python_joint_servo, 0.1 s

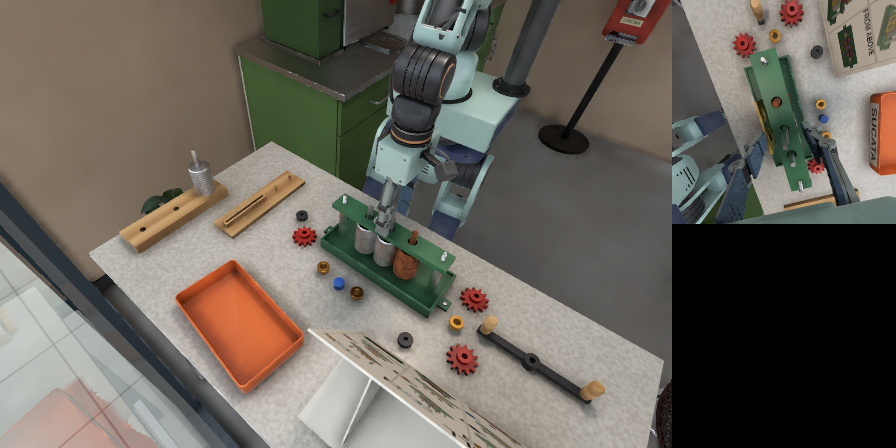R joints -33 22 -21 125 13 35 96, 401 97 168, 0 0 -100, 100 -5 0, 60. Torso joints 437. Base. Camera 857 280 671, -55 -38 -75, -60 80 2
arm.servo_j([-0.577, 0.377, -0.363, 2.185, 0.227, 0.614, 1.674])
arm.gripper.move(0.060)
torso.move(0.437)
base.move(0.000, 0.000, 0.000)

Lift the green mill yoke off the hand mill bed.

arm.servo_j([-0.554, 0.425, -0.337, 2.197, 0.263, 0.552, 1.642])
